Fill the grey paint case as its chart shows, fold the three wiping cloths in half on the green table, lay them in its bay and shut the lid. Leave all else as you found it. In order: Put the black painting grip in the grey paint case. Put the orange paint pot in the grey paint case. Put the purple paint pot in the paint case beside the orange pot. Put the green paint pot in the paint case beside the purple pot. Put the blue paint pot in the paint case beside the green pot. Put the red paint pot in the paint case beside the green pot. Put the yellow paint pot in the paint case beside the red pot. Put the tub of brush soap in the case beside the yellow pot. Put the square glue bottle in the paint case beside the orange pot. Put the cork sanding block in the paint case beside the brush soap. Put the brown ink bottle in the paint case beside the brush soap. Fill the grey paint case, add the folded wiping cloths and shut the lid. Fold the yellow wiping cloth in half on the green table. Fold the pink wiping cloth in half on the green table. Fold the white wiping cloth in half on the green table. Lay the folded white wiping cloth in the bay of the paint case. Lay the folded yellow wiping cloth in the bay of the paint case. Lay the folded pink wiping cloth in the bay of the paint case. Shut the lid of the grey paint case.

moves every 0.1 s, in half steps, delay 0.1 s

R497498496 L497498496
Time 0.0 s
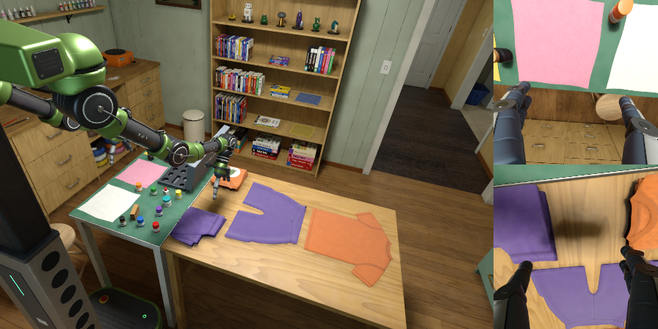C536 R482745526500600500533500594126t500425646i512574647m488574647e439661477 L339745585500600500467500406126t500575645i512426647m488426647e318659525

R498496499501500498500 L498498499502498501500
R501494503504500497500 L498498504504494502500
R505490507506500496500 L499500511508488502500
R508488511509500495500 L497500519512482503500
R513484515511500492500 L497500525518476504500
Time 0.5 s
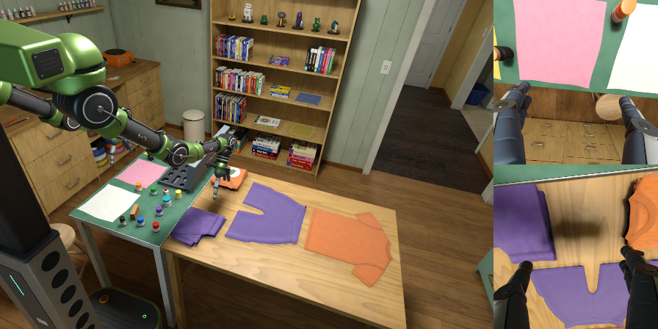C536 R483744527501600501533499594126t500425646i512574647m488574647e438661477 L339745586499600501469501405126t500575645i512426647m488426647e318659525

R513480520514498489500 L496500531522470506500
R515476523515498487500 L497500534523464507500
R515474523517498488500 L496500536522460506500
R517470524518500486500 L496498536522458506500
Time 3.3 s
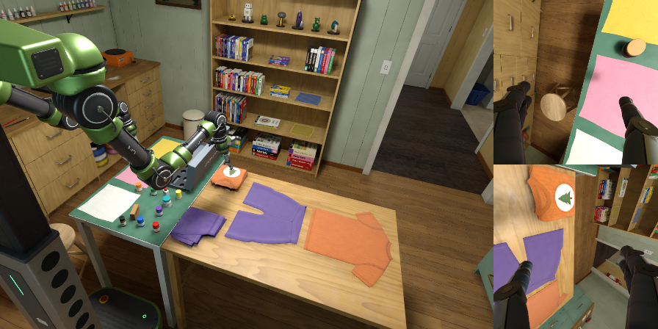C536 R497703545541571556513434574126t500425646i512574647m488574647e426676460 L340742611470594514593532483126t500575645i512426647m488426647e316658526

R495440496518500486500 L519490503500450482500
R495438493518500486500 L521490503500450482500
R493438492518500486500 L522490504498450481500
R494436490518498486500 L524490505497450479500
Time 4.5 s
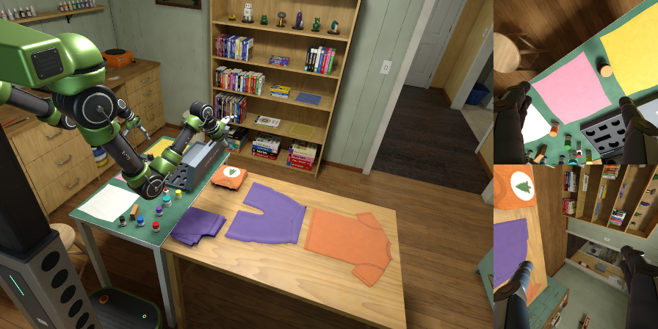C536 R494674542553544573496416554126t500425646i512574647m488574647e419680452 L352738614499600495583504556126t500575645i512426647m488426647e315658527

R485444481514498489500 L530480512494462475500
R487454485512500490500 L522482511495470478500
R489462486511500492500 L518484509497476483500
R492474489 L511488505497484488500
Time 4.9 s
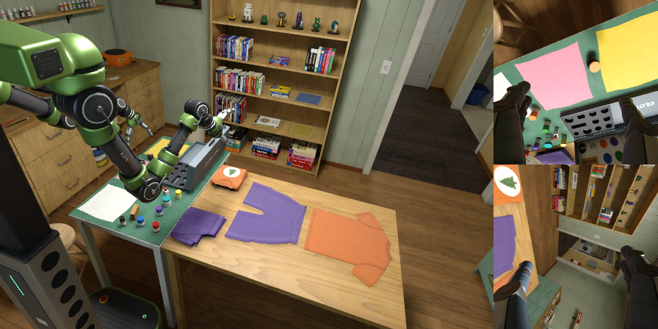C536 R492666539554536576491413548126t500425646i512574647m488574647e418682449 L357736616512599493570496571126t500575645i512426647m488426647e314658527

hold
hold
hold
hold
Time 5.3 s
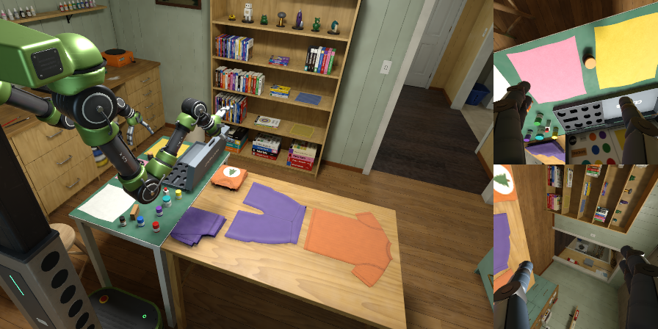C536 R491662538555532577489411545126t500425646i512574647m488574647e417682448 L359734617520598493563493577126t500575645i512426647m488426647e314658527

hold
hold
R497498496 L498496495
R497496496 L499496493
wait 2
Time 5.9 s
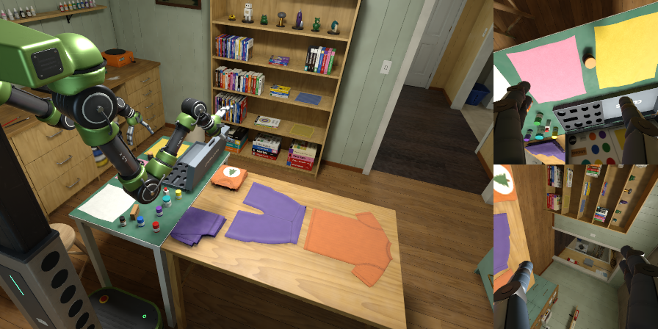C536 R491662538555531577489411544126t500425646i512574647m488574647e417682448 L359734617520598493563493577126t500575645i512426647m488426647e314658527

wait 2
L496498498
L495498497500498500500 B500500499
L490496497 B500500498
L486496497 B500500496
L481496497500498500500 B500500495
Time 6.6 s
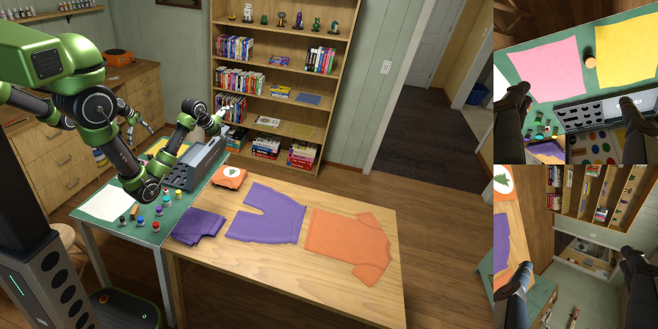C536 R491662538555531577489411545126t500425646i512574647m488574647e417682448 L359734617520598493563493578126t500575645i512426647m488426647e314659526

L479498498 B500500493
L476498499500496500500 B500500493
L471498499500496500500 B500500491
L464498500500494500500 B500500490
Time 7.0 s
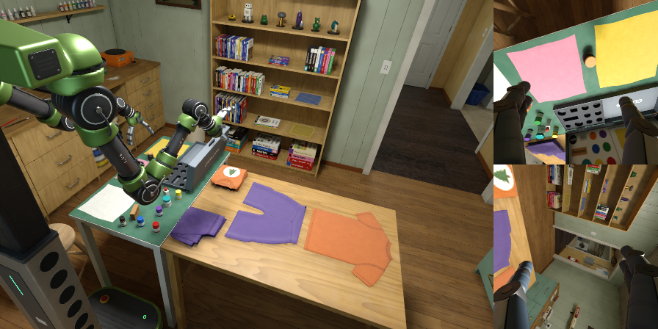C536 R493662535557531576489411545126t500425646i512574647m488574647e417682447 L360734617520598493563493577126t500575645i512426647m488426647e314660526

L460498500502494501500 B500500489
L455498500502494501500 B500500488
L453498501500492500500 B500500487
L450498502500492500500 B500500485
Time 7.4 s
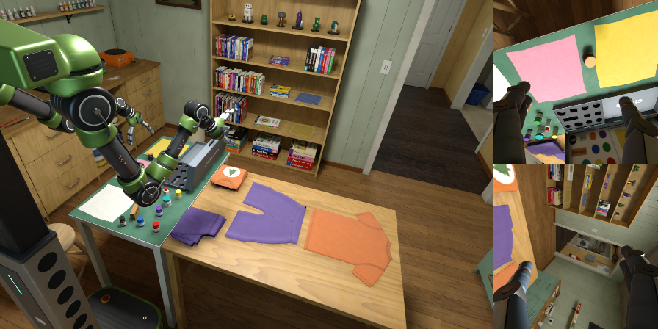C536 R496662530559531574491411545126t500425646i512574647m488574647e418682444 L360734617519598493563493577126t500575645i512426647m488426647e315662525

L445498502500492500500 B500500484
L443498503500492500500 B500500483
L437498502500490500500 B500500483
L435498501500490500500 B500500482
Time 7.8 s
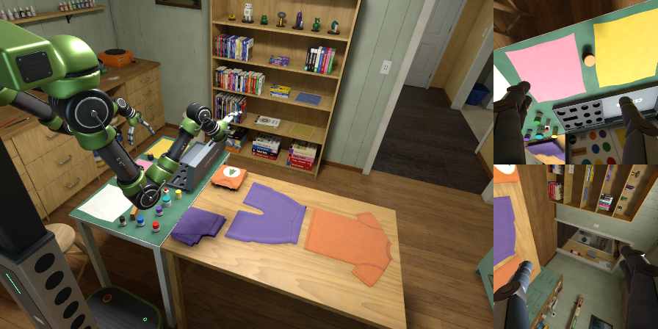C536 R501662523562531572493411545126t500425646i512574647m488574647e419682441 L361734617519598493563493577126t500575645i512426647m488426647e316664525

L430498502500490500500 B500500481
L428498502500490500500 B500500479
L425498503500490500500 B500500479
L422498504500488500500 B500500478
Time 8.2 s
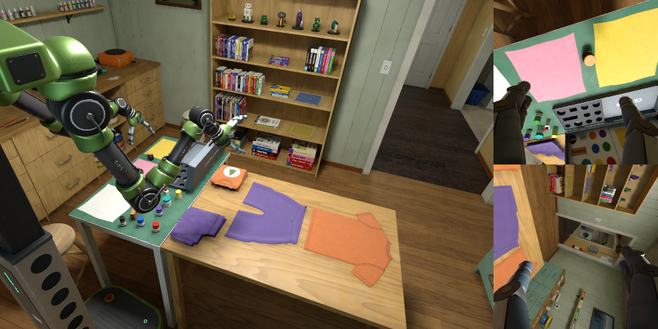C536 R506662515566531568495411546126t500425646i512574647m488574647e420682437 L361734617520598493563493577126t500575645i512426647m488426647e317667524

L420498505500488500500 B500500478
L416500503500488500500 B500500476
L414498503500488500500 B500500476
L413498504500488500500 B500500475
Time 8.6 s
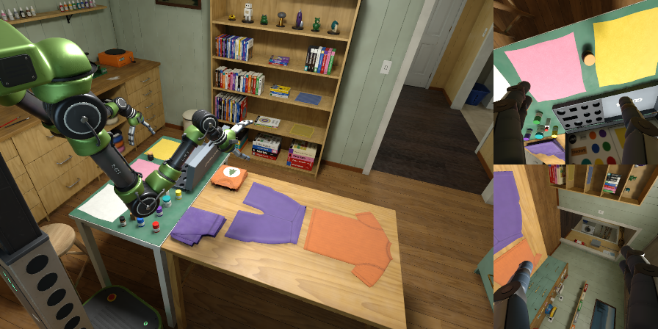C536 R511662504570531564498411546126t500425646i512574647m488574647e420682432 L361734617520598493564493577126t500575645i512426647m488426647e318669524

L411498503500486500500 B500500475
L409498504500486500500 B500500475
L409498504500486500500 B500500475
L407498504500486500500 B500500474
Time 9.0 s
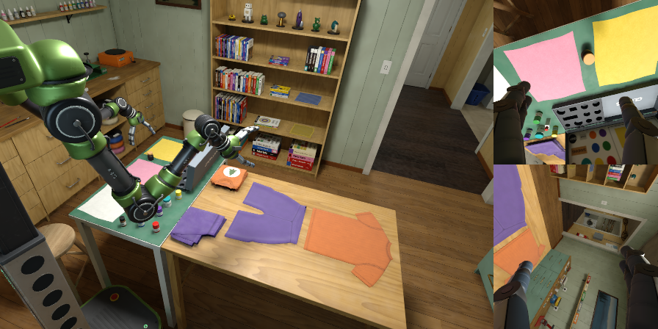C536 R516662493574531559501411546126t500425646i512574647m488574647e420682426 L362734617520598493564493577126t500575645i512426647m488426647e320671523

L406498505500486500500 B500500473
L404498504502486501500 B500500473
L404500504499486502500 B500500474
L404498504499486502500 B500500474
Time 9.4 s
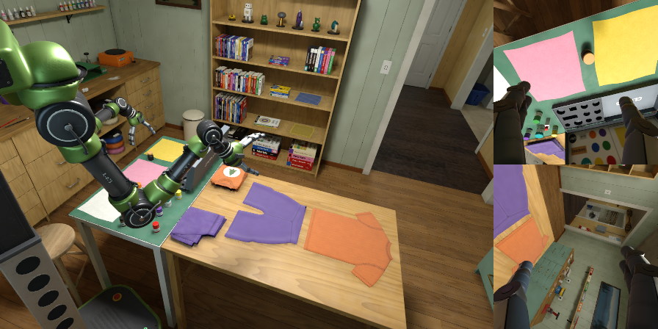C536 R521662478579531553505411546126t500425646i512574647m488574647e420682420 L362734617520598493564493577126t500575645i512426647m488426647e322673523

L403498506499486502500 B500500473
L403498506500486500500 B500500473
L404498504502486501500 B500500473
L404498504500486500500 B500500474
